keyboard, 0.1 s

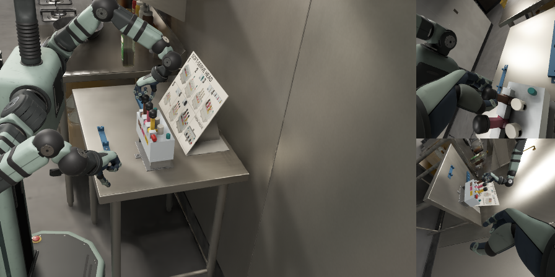R -186 836 1015, 33 93 19, 23 -27 93, 28, tips 13 11 104, 13 67 106, 5 37 62, -8 34 55. L -148 871 1536, 0 100 0, 98 0 -20, 22, tips 12 -22 104, 20 -56 105, 5 -57 105, -9 -36 47. Base. Camera 1954, 6 56 83, 99 -10 0

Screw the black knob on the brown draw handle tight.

R> s1 L> a1 r1 x15 thumb 0 2 0
